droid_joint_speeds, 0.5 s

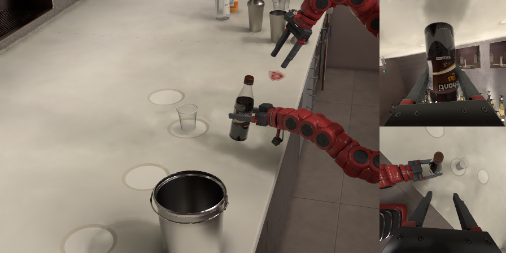R joints -34 35 -14 9 3 -37 153, 499 399 304, 28 41 -87, 96 -4 29, 54. L joints 53 3 28 32 60 -13 3, 527 544 130, 91 37 -18, -36 93 7, 59. Torso joints 628. Camera -904 1439 1028, 78 -39 -49, -47 -88 -5

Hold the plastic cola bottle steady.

[-0.07, -0.01, 0.04, 0.01, -0.02, -0.01, -0.03, 0.32, -0.58, -0.09, -0.67, -0.01, -1.79, 0.07, -0.04, 0.32, -0.002]
